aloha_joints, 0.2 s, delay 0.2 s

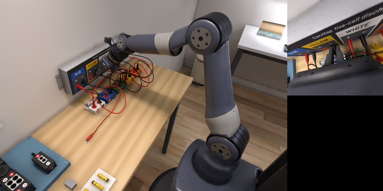R joints 10 33 76 25 37 157, 669 -48 122, 61 15 -78, 3 -99 -16, 10. Torso joints 361. Base. Camera 146 486 625, 35 -67 -66, -86 -51 7
[0.169, 0.581, 1.332, 0.428, 0.643, 2.732, 0.09, 0.361, 0.000, 0.000, 0.000]

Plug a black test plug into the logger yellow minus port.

[0.163, 0.604, 1.302, 0.424, 0.632, 2.746, 0.00, 0.361, 0.000, 0.000, 0.000]
